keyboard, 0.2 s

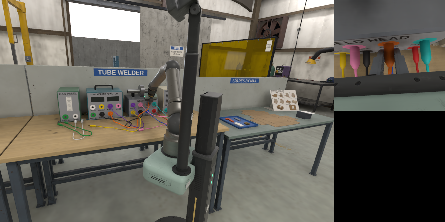R -147 409 1577, -22 83 51, 92 0 39, 18. Base. Camera 530, 1 28 96, 100 -5 0

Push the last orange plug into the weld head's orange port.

> d4 s10 k1 z15 B 1 0 0.0
